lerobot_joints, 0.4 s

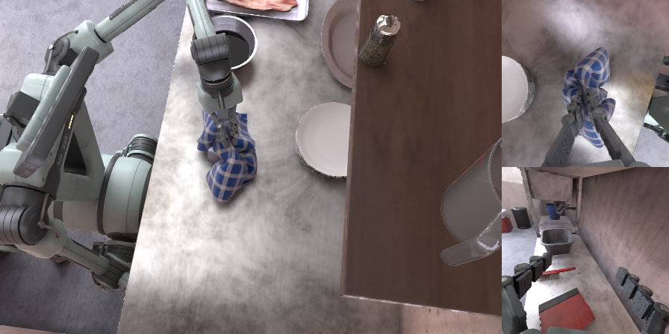R joints 21 6 22 88 71 -98 114, 605 -171 654, 36 88 -31, 91 -40 -10, 116. L joints 120 33 -80 94 -65 92 8, 512 29 1020, 18 -31 -93, -87 -50 0, 6. Torso joints 194. Camera 578 -404 2013, -1 35 -94, 99 13 4
{"right_j1.pos": 20.7, "right_j2.pos": 5.5, "right_j3.pos": 22.3, "right_j4.pos": 88.4, "right_j5.pos": 70.6, "right_j6.pos": -97.6, "right_j7.pos": 114.1, "right_grip.pos": 100, "left_j1.pos": 119.6, "left_j2.pos": 32.8, "left_j3.pos": -79.5, "left_j4.pos": 93.6, "left_j5.pos": -64.7, "left_j6.pos": 92.3, "left_j7.pos": 8.3, "left_grip.pos": 5, "t1.pos": 193.6}

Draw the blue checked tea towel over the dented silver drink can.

{"right_j1.pos": 20.7, "right_j2.pos": 5.5, "right_j3.pos": 22.3, "right_j4.pos": 88.5, "right_j5.pos": 70.6, "right_j6.pos": -97.7, "right_j7.pos": 114.2, "right_grip.pos": 100, "left_j1.pos": 117.7, "left_j2.pos": 34.6, "left_j3.pos": -81.9, "left_j4.pos": 98.0, "left_j5.pos": -66.1, "left_j6.pos": 88.4, "left_j7.pos": 9.1, "left_grip.pos": 4, "t1.pos": 192.7}
